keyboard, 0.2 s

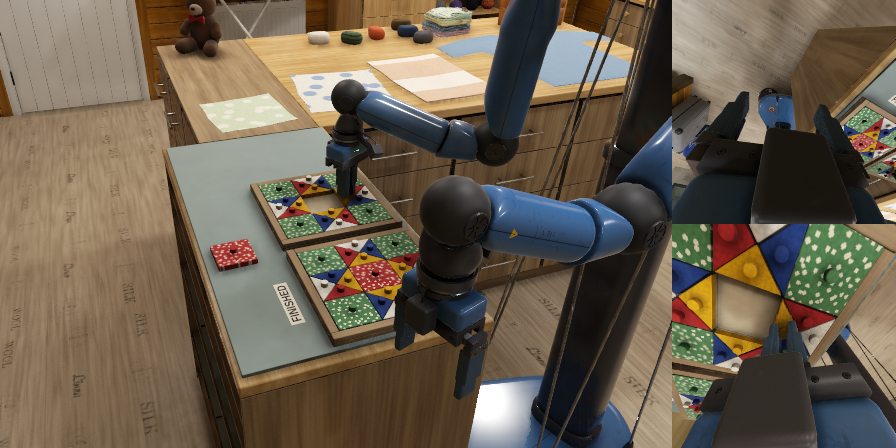R 35 684 1219, 0 100 0, 63 0 78, 12. L 133 558 555, 0 100 0, -62 0 79, 94. Base. Camera 1610, 1 54 84, 100 -2 0

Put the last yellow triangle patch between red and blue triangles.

R> d1 f4 x12
